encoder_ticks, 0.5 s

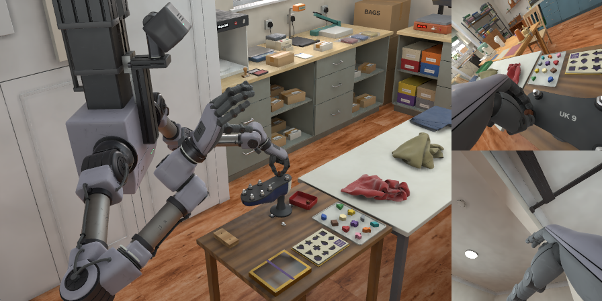R joints 14 71 139 -40 -36 125, 429 -272 830, 91 40 9, 0 -23 97, 96, tips 15 -12 123, 26 105 124, 5 106 125, -16 106 122, -40 102 103. L joints 1 44 91 40 -55 7, 488 535 190, -1 0 -100, -100 -9 1, 9, tips 14 -34 124, 21 -57 125, 5 -59 125, -12 -41 57, -27 -39 53. Torso joints 579. Base. Camera 514 -1243 1232, -13 88 -46, 99 11 -7
2210,2856,3625,1587,1644,3466,96,15,-12,123,26,105,124,5,106,125,-16,106,122,-40,102,103,2059,2548,3083,2502,1418,2129,9,14,-34,124,21,-57,125,5,-59,125,-12,-41,57,-27,-39,53,579,0,0,2048

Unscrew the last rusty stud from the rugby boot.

2209,2857,3626,1586,1642,3467,96,15,-12,123,26,105,124,5,106,125,-16,106,122,-40,102,103,2195,2326,2992,1931,1106,2829,0,18,-57,115,20,-45,120,5,-47,119,-12,-42,56,-27,-39,52,579,0,0,2048
